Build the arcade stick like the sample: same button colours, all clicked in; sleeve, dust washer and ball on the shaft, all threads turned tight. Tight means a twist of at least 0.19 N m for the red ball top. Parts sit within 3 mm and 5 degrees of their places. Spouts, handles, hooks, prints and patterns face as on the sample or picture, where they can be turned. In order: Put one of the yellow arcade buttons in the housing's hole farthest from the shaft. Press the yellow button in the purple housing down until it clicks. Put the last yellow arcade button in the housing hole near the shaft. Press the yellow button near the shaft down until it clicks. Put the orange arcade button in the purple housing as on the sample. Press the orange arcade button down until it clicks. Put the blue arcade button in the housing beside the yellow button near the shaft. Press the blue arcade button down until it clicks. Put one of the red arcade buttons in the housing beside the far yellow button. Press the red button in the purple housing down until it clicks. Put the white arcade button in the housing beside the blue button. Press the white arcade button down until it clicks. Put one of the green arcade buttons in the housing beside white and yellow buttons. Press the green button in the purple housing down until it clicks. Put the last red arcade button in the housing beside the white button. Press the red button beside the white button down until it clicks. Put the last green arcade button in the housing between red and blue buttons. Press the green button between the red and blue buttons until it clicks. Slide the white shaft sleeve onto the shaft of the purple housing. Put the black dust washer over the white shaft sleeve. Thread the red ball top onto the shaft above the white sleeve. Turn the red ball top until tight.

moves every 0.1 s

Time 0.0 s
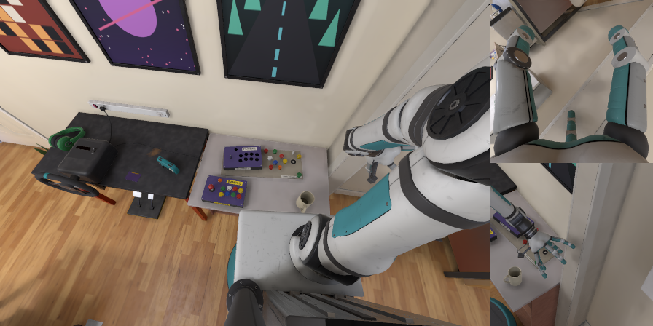C561 R632646340581556518480497598158t500410647i585472647m553573647r447573647l415472647e557530273

hold
Ri502499499l498499499
R500500499i510497495l490497495
Ri519494489l481494489
Ri518494489l482494489
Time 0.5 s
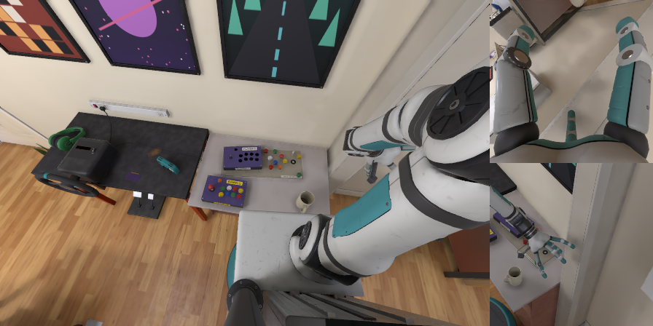C561 R632646340581556518480497598158t500410647i598468640m553573647r447573647l402468640e557530273

Ri516495489l484495489
R501499500i512496491l488496491
hold
hold
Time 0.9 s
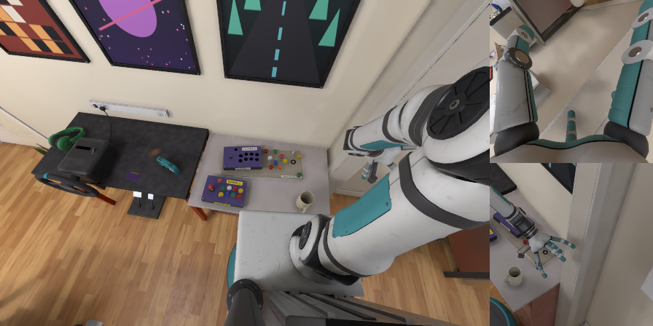C561 R632646340581556518480497598158t500410647i612463630m553573647r447573647l388463630e557530273

R499501499
R494506500501502503500t500504500m498497500r502497500
R486512501501504506500t500507500m496494500r504494500
R477519502502507509500t500510500m494492500r506492500
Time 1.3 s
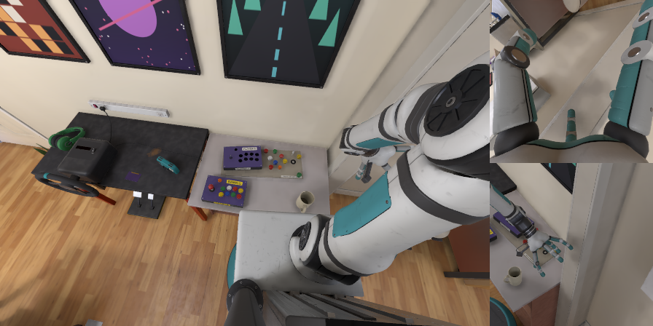C561 R628650340578560515485495599153t500416647i613463629m550568647r450568647l387463629e557530275

R470526503503509511500t500510500m494492500r506492500
R467530503503510513500t500509500m494492500r506492500
R466530504503511514500t500507500m494491500r506491500
R467530507503511514500t500505500m494491500r506491500
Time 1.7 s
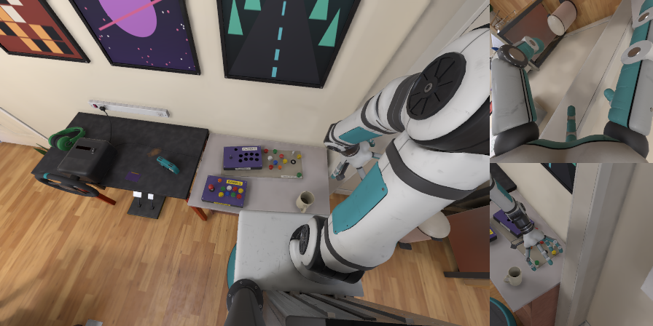C561 R613663341568573506502489599128t500427647i613463629m542558647r458558647l387463629e557531282

R468530510503510514500t500505500m494491500r506491500
R470529517503510514500t500506500m493491500r507491500
R474528523503510514500t500507500m493491500r507491500
R478526529503510515500t500508500m493491500r507491500
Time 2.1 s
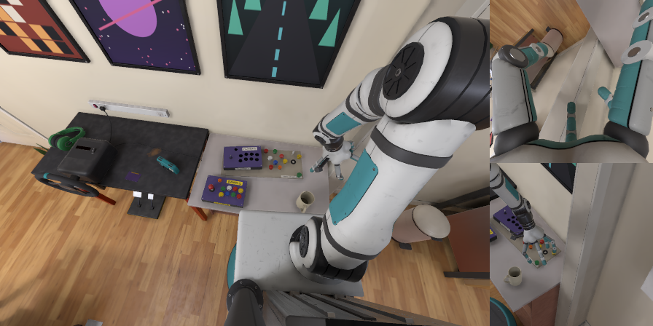C561 R600676349552585500520488597106t500434647i613463629m534547647r466547647l387463629e558535295

R481524533503510515500t500508500m493491500r507491500
R484522536503510514500t500508500m493491500r507491500
R487520538503510514500t500508500m493491500r507491500
R489519539504510514500t500508500m493490500r507490500
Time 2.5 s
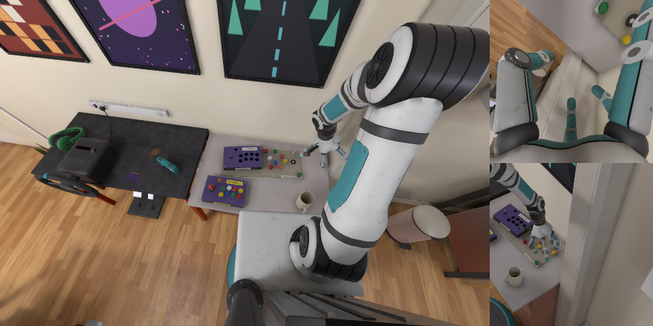C561 R593686365533594497537490592081t500444647i613463629m526537647r474537647l387463629e560543308

R489519540504511514500t500510500m493490500r507490500
R488519540503511514500t500511500m493490500r507490500
R488519539503510514500t500511500m493490500r507490500
R488520538504510514500t500511499m493490499r507490499
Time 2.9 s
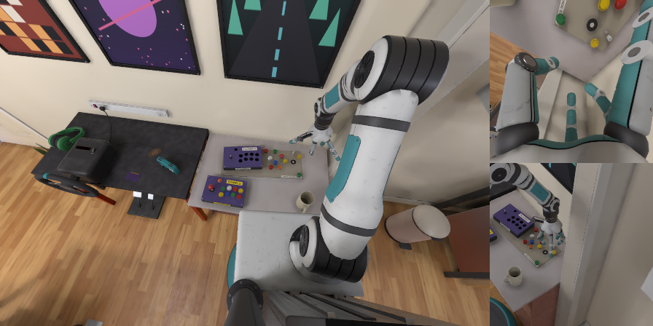C561 R586695382513599497553495585054t500457647i613463629m518525647r482525647l387463629e564553320

R489522537504510513500t500511499m496495499r504495499
R490528533503508510500t500511500m497496500r503496500
R492532526502505506500t500511500
R495529515501502503500t500506500m500499500r500499500
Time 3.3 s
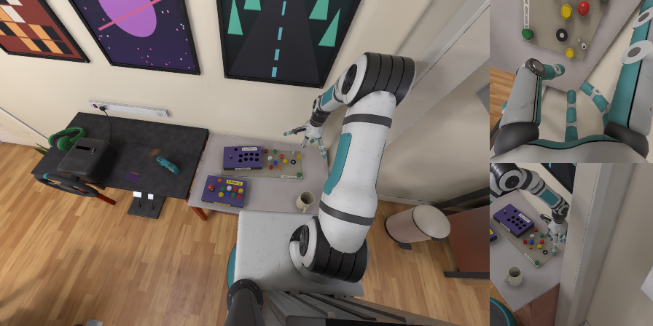C561 R582707396501600499561500579037t500471647i613463629m515520647r485520647l387463629e567566330

R498521506t500508496i499501501m494492496r506492496l501501501
R500511500t500501500i500500499m499499500r501499500l500500499
R500503499t500503501i500500499l500500499
Rt500506498i499500501m497496498r503496498l501500501
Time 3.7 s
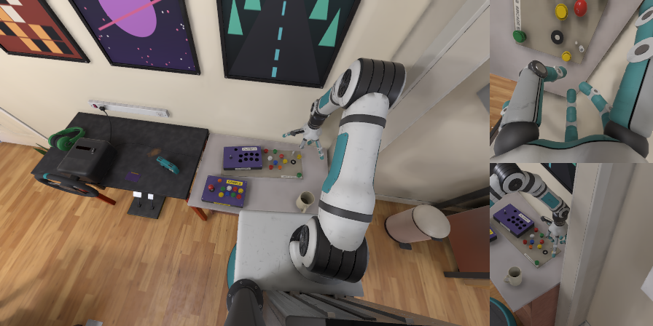C561 R581712397500600500561500579031t500475646i612464629m513518646r487518646l388464629e567570334

Rt500499500i501500499m501502500r499502500l499500499
Rt500499500m501501500r499501500
Rt500498502m503504501r497504501
Rm502502501r498502501
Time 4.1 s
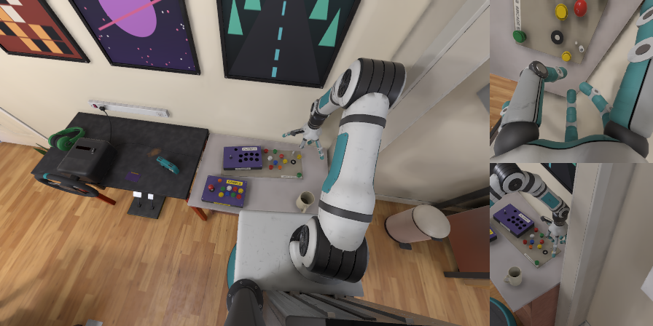C561 R581712397500600500561500579031t500475646i612464629m514519646r486519646l388464629e567570334

R501498498
hold
hold
hold
R500496499
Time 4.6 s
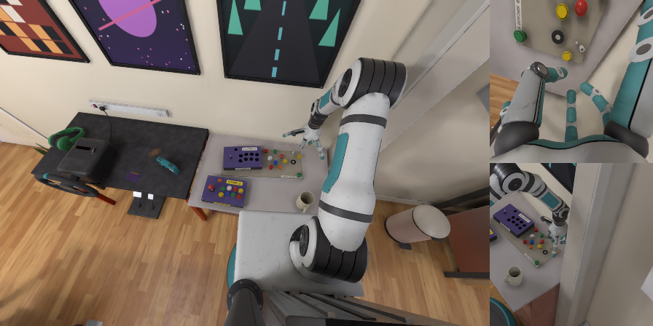C561 R582711396500600500561500579032t500476646i613464629m514519646r486519646l387464629e567570333

R499494497
R498496494
R496502491
R497513492
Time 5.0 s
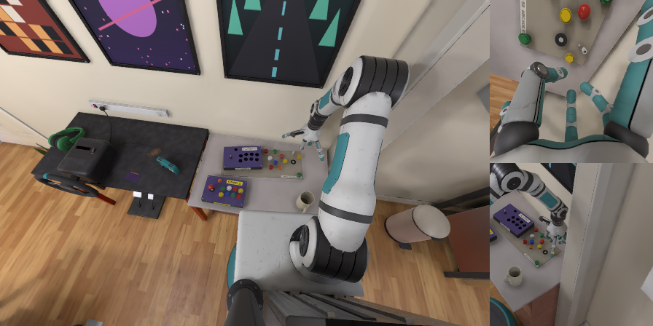C561 R580711394500600500561500579032t500476646i613464629m514519646r486519646l387464629e567568332

R498524495
R499534497
R499537498
R500530498
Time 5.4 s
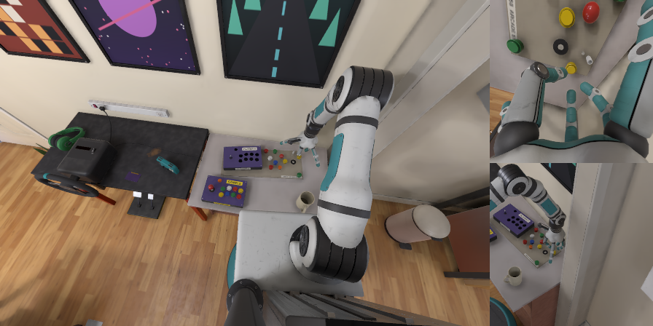C561 R580726393500600499561500579032t500476646i613464629m514519646r486519646l387464629e568577337

R500519499
R500508498
R500502499
hold
hold
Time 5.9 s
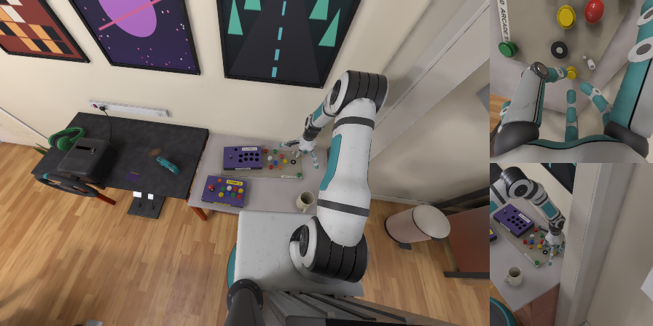C561 R580730393500600500561500579032t500476646i613464629m514519646r486519646l387464629e568581339

R501506499
R501513499
R501517499
R501516499t500501500m499499500r501499500
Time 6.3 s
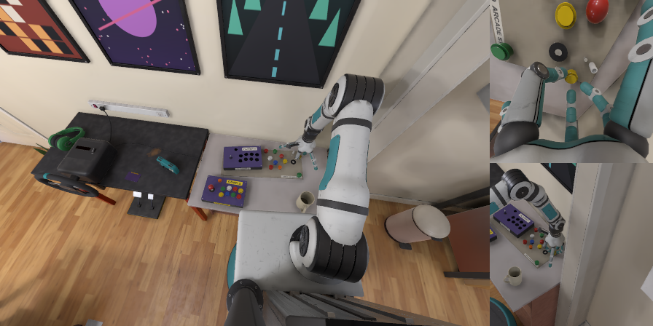C561 R580734393500600500561500579032t500476646i613464629m514519646r486519646l387464629e569585341

R501511499t500505500m497496500r503496500
R500504500
Rt500505500m497496500r503496500
Rt500501499m499499499r501499499
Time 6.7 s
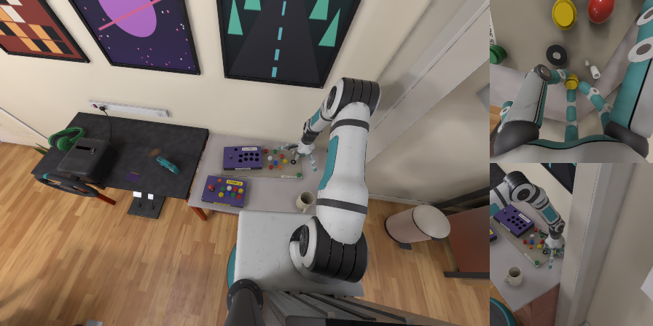C561 R580738393500600500561500579024t500480647i613464629m512516647r488516647l387464629e569587342

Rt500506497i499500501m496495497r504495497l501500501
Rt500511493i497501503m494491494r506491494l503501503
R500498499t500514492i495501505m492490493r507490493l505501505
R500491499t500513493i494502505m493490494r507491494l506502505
